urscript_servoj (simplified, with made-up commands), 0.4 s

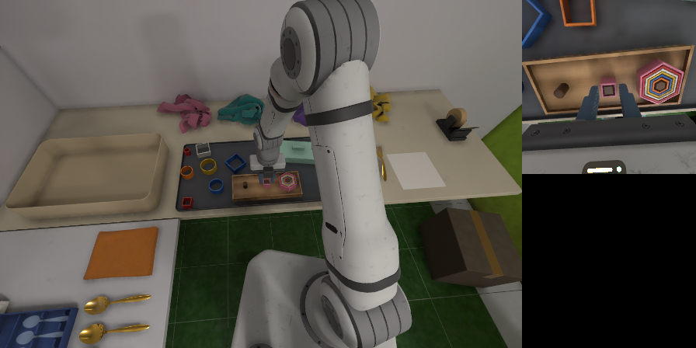R joints -30 36 122 0 22 16, 436 221 857, -1 0 -100, 25 -97 0, 30. Torso joints 540. Camera -6 163 1559, 55 10 -83, 18 -98 0
servoj([-0.5297, 0.6328, 2.1314, 0.0061, 0.3911, 0.2726])
rq_move(186)
set_torso([0.540])

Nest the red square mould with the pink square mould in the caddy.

servoj([-0.6365, 0.5729, 2.1141, 0.0080, 0.4667, 0.3869])
rq_move(160)
